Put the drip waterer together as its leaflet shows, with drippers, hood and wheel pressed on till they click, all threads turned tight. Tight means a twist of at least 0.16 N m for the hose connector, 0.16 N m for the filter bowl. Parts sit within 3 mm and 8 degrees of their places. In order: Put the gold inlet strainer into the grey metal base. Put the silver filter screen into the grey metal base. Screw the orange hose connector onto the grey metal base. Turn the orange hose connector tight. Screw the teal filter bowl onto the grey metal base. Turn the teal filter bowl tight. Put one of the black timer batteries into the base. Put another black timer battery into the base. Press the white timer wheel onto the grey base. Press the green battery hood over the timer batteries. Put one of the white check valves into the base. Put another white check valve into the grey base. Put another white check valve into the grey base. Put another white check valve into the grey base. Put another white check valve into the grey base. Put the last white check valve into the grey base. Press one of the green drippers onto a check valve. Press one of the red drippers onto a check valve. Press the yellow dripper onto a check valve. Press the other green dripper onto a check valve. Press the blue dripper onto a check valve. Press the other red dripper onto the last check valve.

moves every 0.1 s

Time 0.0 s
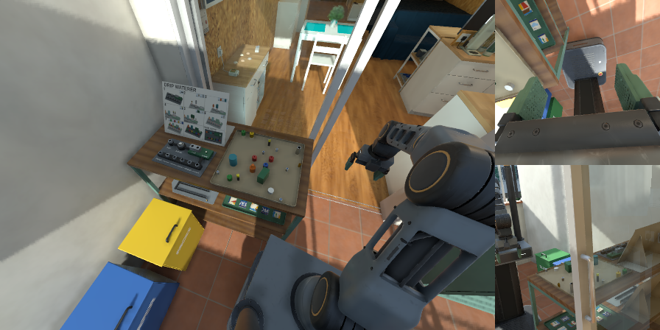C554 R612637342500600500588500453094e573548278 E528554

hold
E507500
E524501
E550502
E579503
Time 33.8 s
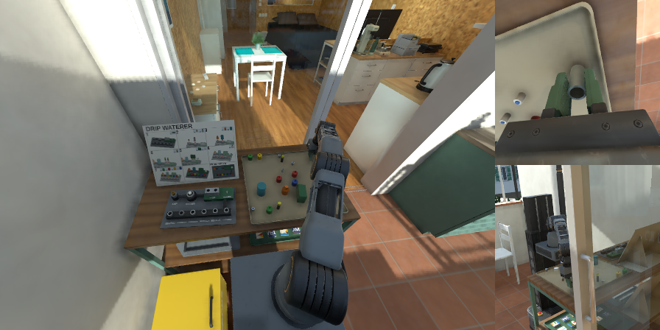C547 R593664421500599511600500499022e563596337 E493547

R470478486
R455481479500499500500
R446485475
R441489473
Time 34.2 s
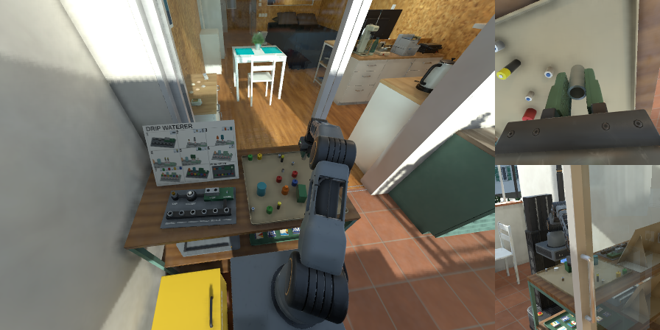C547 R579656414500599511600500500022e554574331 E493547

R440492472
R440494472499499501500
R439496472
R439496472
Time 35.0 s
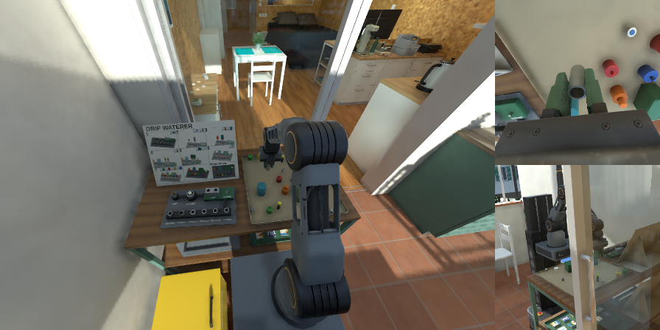C547 R523650390500599511600500502022e531553314 E493547

R438496476
R437496477499499500500
R437497477
R438496478500499501500
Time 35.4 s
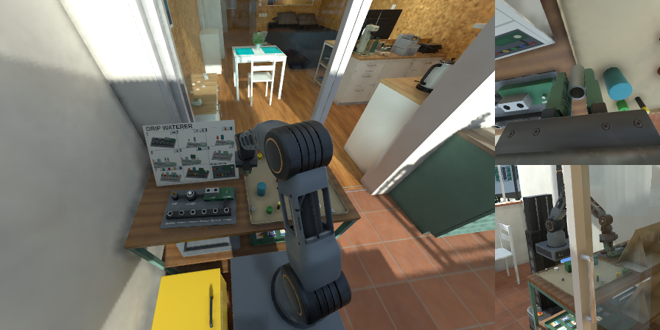C547 R496649379501599510600499503021e520551308 E493547

R436496479
R437496480
R436497480
R435497479500499500500
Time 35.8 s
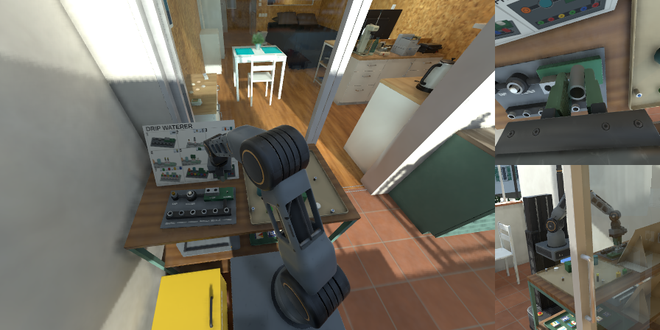C547 R472647372500599511600500504021e509553305 E493547

R435499479
R440502481
R448505484499499501500
R459507487
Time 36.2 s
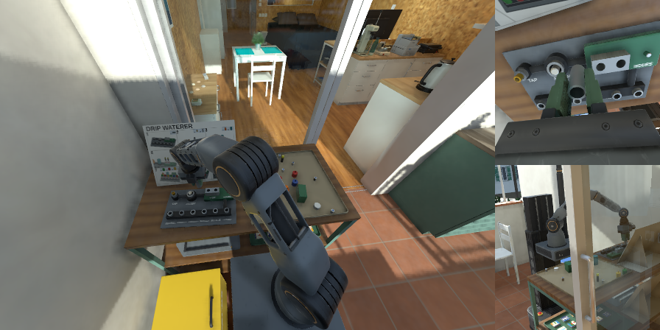C547 R443647362500599511600499505021e497559304 E493547

R470509491
R482510495
R492509498
R497505499
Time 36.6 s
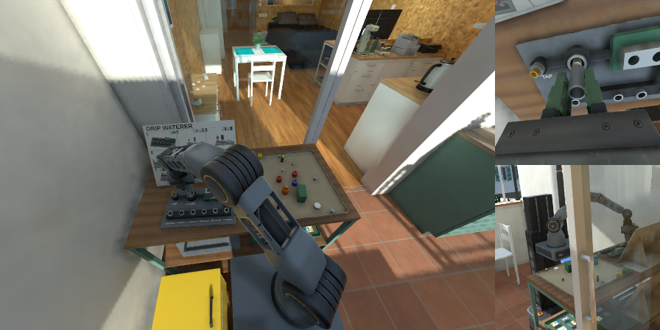C547 R434651360500599510600500505021e492564305 E493547

hold
R500501500
hold
hold
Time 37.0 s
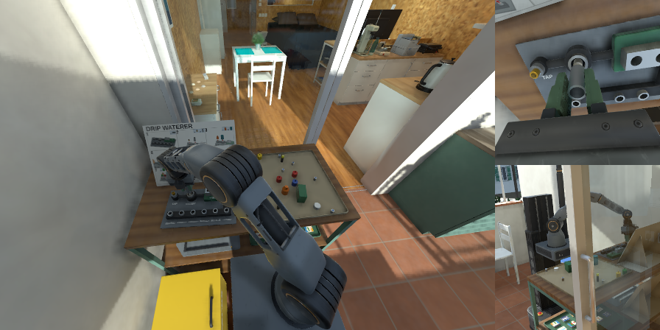C547 R434652360499599510600500505021e491564305 E493547

hold
R500501500
R500503501
R500505501
R500506501
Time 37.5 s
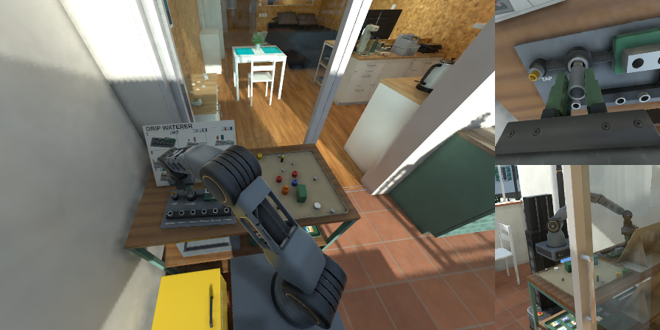C547 R434654360500599510600500505021e491565305 E493547

R500506500
R500505500
R500505500
R501506500
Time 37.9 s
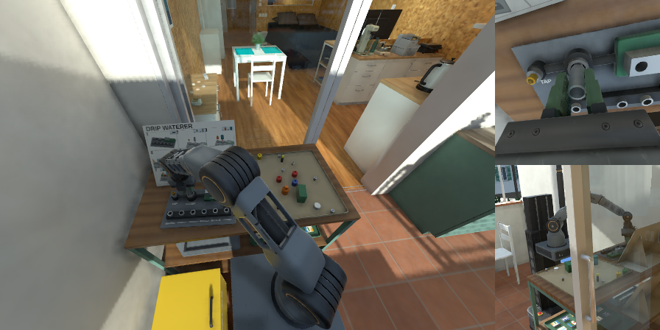C547 R434656360499599510600500505021e490566306 E493547

R501506500
R500506500
R500505500
R500505500
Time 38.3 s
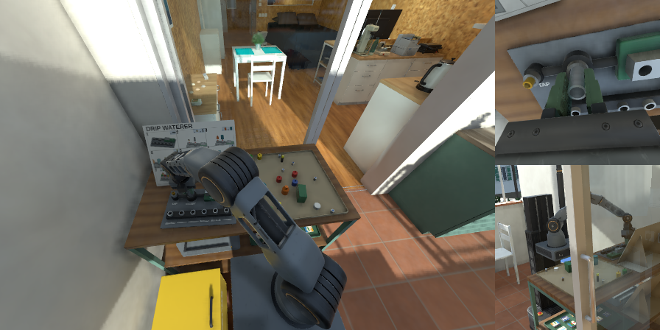C547 R434658360500599510600500505021e490567306 E493547

R500505500
R500506500
R500504500
R500500500
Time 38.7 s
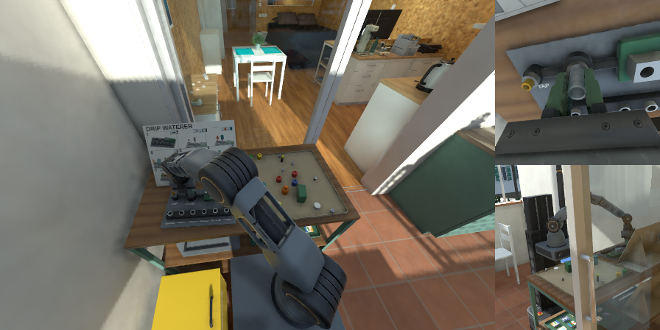C547 R434660360499599511600500505021e489567307 E493547

hold
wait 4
R500500500500500500525
hold
hold
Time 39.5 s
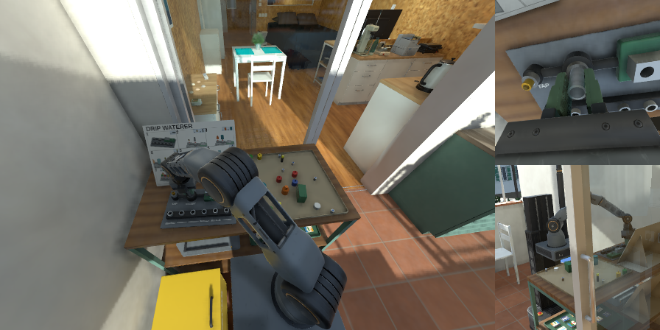C547 R434660360500599510600500505024e490567306 E493547

hold
hold
hold
R500498500
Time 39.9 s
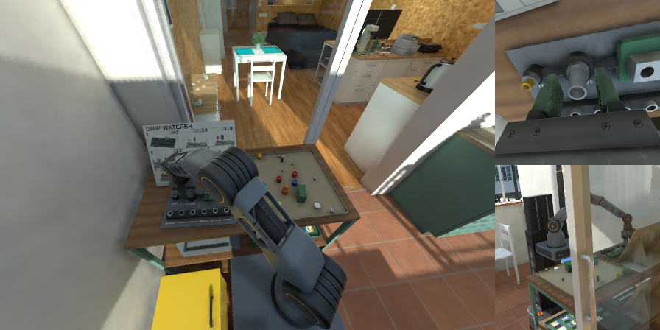C547 R434660360500599510600500505046e490567306 E493547

R500489500
R501478500
R504464501
R511455501
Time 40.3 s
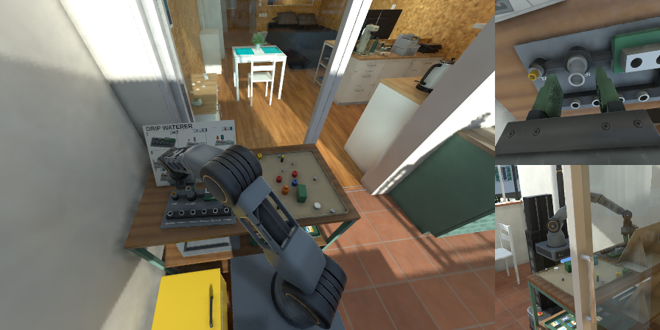C547 R434651360499599510600500505046e492563304 E493547

R525452503499500500500
R541458505498500499500
R555473508498500499500
R563491508498500500500
